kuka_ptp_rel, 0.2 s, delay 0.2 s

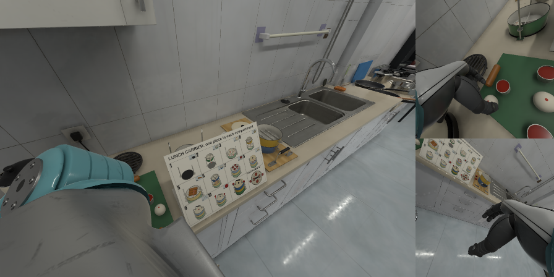R joints 90 76 -74 93 113 -73 -40, 462 -384 324, 0 0 -100, 57 82 0, 78, tips 15 0 124, 24 93 126, 6 93 126. L joints -52 7 73 110 69 -64 -8, 23 581 79, 6 -22 -97, -65 -75 13, 37, tips 15 -11 124, 15 -83 125, 7 -44 74. Torso joints 374. Base. Head 49 40. Camera 102 64 627, 50 58 -64, 75 -66 0

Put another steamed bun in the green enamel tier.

R: GRIP(78.2)
L: PTP_REL {A1 0.03, A2 0.12, A3 0.05, A4 -0.51, A5 0.41, A6 -0.08, A7 -0.35}
